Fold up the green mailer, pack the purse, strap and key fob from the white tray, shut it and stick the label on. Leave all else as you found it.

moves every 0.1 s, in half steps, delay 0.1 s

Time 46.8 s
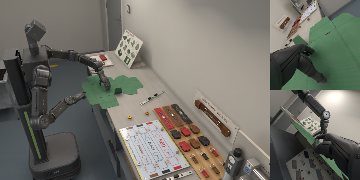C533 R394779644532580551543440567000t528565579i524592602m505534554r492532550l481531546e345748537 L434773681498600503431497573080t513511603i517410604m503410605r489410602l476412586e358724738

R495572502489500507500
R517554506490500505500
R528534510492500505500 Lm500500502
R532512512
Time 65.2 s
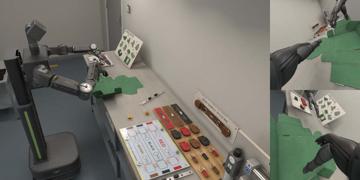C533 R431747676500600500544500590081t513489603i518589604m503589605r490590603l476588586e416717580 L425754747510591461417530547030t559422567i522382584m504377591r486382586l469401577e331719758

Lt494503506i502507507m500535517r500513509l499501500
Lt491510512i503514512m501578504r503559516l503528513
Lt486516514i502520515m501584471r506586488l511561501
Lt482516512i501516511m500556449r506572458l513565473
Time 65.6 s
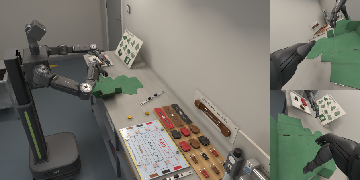C533 R431747676500600500544500590081t513489603i518589604m503589605r490590603l476588586e416717580 L425754747510591461417530547007t546418570i524387590m504410605r486398596l468405580e331719758

Lt486508505m500519459r503533450l506541458
Lt492505501i500507503l504512470
Li500504501m500500495
Lt499503501m500500498r500500497l502499496
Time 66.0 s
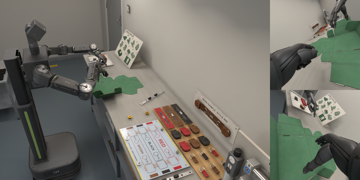C533 R431747676500600500544500590081t513489603i518589604m503589605r490590603l476588586e416717580 L425754747510591461417530547000t528432580i525403601m504466556r491469552l480469550e331719758

Lt500502500i500502501
Lt500501500l500499498
Ll500500499
hold
hold
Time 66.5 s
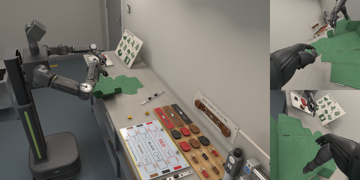C533 R431747676500600500544500590081t513489603i518589604m503589605r490590603l476588586e416717580 L425754747510591461417530547000t528434579i525408602m504466554r491469549l481469546e331719758

R490544503500510500500 L497520497
R482590508500518500500 L498542495
R476626513500524500500e477562515 L496558494
R476632513500524500500 L496564492
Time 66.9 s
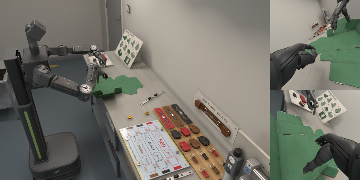C533 R430755677500600500549500587081t513489603i518590604m503589605r490590603l476588586e415720581 L425758746510591460417530547000t528434579i525408602m504466554r491469549l481469546e331721757

R482614508500518500500 L498564493
R488586504501510498500 L500562489
R492552499505504487500 L500544489
R492526497511500476500
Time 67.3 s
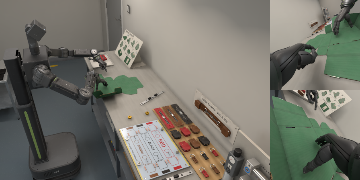C533 R427773678500600500557500582081t513489603i518590604m503589605r490590603l476588586e411729583 L425769745510591460417530547000t528434579i525408602m504466554r491469549l481469546e332725755

R491506495514500467500
R491498495513500464500 L499500497
R489498494514500462500
R491498495514500462500
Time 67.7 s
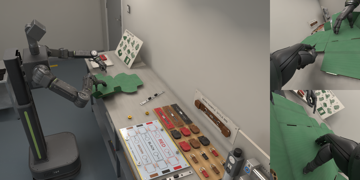C533 R427774678517598506556485582081t512489603i518590604m503590605r490590603l476588586e408734581 L425771745510591461417530547000t528434579i525408602m504466554r491469549l481469546e333727754

R491498495516500461500
R491498495516500463500e478526483
R493498495510500472500 L502498488
L508500479
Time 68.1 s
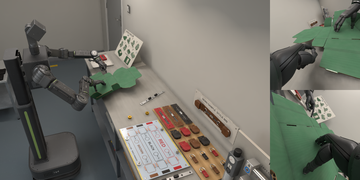C533 R426773678537592514551467580081t512489603i518590604m503590605r490590603l476588586e405738578 L425771745510591461417530547000t528434579i525408602m504466554r491469549l481469546e333727754

Rt501502500 L510502472
R501502496 L509500469
R503502497499500504500t501502501 L501486473e499494504
R505502498496500511500 L493470478499502497500e490486511
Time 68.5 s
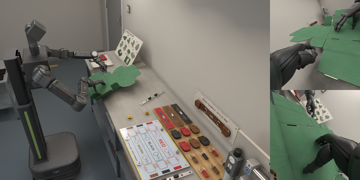C533 R426773678541590515549464579081t512488602i518590604m503590605r490590603l476588586e404739577 L427771741510591461417530547000t528434579i524408602m504466554r491469549l481469546e333727753

R506502500495500519500t501503501 L492462480503504497500
R506504500493500525500 L498460476507506498500
R509506499489500530500t502503501 L511466470516508497500i501500499
R509506499487500536500 L524474464521512495500
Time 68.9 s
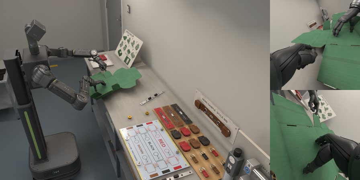C533 R426773678531594512553473580081t512488603i518590604m503590605r490590603l476588586e406737578 L426766738511592462418529549000t528434579i524408603m504466554r491469549l481469546e331725755

R511508500485500539500t502504501 L534486459528514493500i501498499
R510508502485500539500m500499501 L542496456531514492500i501498499
R508508501487500536500t502504501 L544500450533512493500
R504508500491500529500t502505501 L542502443534510494500
